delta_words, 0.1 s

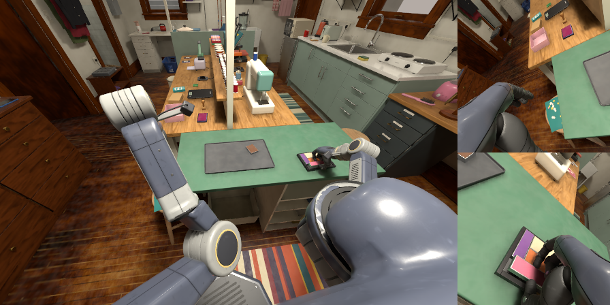R 444 588 495, 1 100 -1, -17 1 99, 10, tips 18 29 107, 19 63 108, 6 45 63, -10 42 56, -22 42 51. L -208 344 348, 0 100 0, 45 0 -89, 96, tips 15 12 123, 21 -106 124, 4 -106 125, -13 -107 122, -28 -104 102. Camera 616, 0 71 70, 100 0 0

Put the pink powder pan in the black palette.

R right 1 down 6 tipaway 0 close 10t500512494i502486493m500500500r500500500l501500500 L right 0 tipaway 0
